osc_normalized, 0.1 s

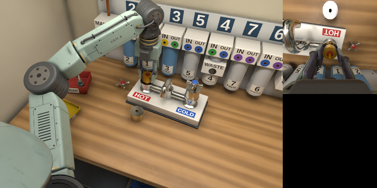R 779 1 114, 0 0 -100, -2 100 0, 39. Camera 154 -195 689, 65 23 -72, 34 -94 1

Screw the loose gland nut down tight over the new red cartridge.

[0.004, -0.002, 0.000, 0.000, 0.000, -0.069, 0.98]
